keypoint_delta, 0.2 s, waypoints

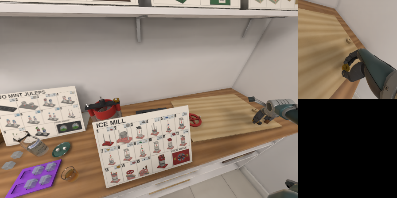R 706 516 436, 1 100 1, 79 -1 61, 21, tips 16 28 124, 24 63 125, 6 65 125, -10 43 56, -22 42 51. Base. Head -14 37. Camera 573, 0 61 79, 100 0 0

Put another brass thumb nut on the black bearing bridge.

R499496500512500508489501490t501513497i499494498m500494498r500500500l500500500
